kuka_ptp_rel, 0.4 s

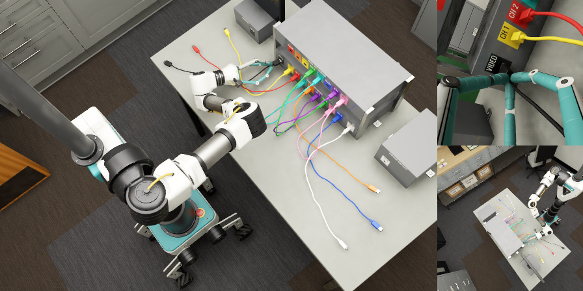R joints 75 -5 -130 84 14 -98 -44, 666 97 43, 92 -26 -29, -27 11 -96, 3, tips 0 -8 198, 7 4 198, -7 4 198. Torso joints 395. Base. Camera 144 -611 1428, 11 38 -92, 79 -60 -15

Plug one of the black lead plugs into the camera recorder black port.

PTP_REL {A1 0.55, A2 0.73, A3 -0.06, A4 -0.08, A5 -0.31, A6 1.48, A7 -0.29}
GRIP(0.0)
SET_thumb({thumb_x 0.0, thumb_y 5.9, thumb_z -1.6})
SET_index({index_x -6.9, index_y -4.4, index_z -2.8})
SET_middle({middle_x 7.6, middle_y -4.2, middle_z -2.8})
